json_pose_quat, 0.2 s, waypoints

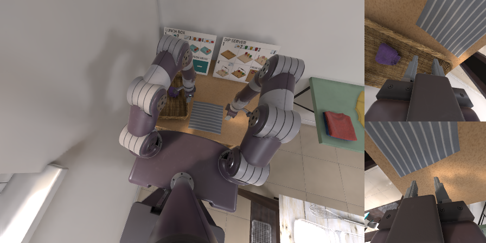R 413 -211 914, 0 -1 -100, 98 -20 1, 44. L 460 93 947, 0 0 -100, -89 -46 0, 38. Base. Camera -2 13 1690, 35 9 -93, 25 -97 0
{"right": {"position": [0.413, -0.211, 0.914], "rotation": [0.004, 0.774, 0.633, -0.001], "gripper": 0.044}, "left": {"position": [0.460, 0.093, 0.947], "rotation": [0.000, -0.856, 0.518, 0.001], "gripper": 0.038}, "base": [0.000, 0.000, 0.000]}

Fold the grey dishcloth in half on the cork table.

{"right": {"position": [0.422, -0.190, 0.897], "rotation": [0.005, 0.725, 0.689, 0.004]}, "left": {"position": [0.434, 0.059, 0.937], "rotation": [0.000, -0.779, 0.627, 0.002]}}
